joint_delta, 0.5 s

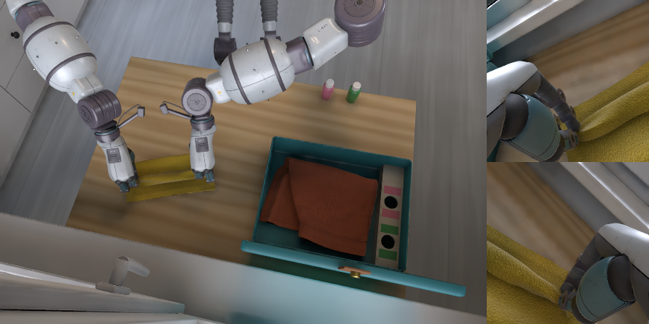R joints 119 56 -112 93 58 -38 49, 832 -338 799, 0 -1 -100, 99 13 0, 0, tips 22 53 151, 25 72 155, 6 64 152. L joints 112 13 -103 87 45 -73 94, 806 -124 799, 0 0 -100, -99 -12 0, 0, tips 23 -52 151, 33 -70 154, 6 -66 152. Torso joints 410. Camera 1217 38 1873, -37 -4 -93, 0 100 -4

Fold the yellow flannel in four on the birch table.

R500500500500500500500538t500475502i505515500m500521502 L500500500500500500500538t498523502i497483500m500479502
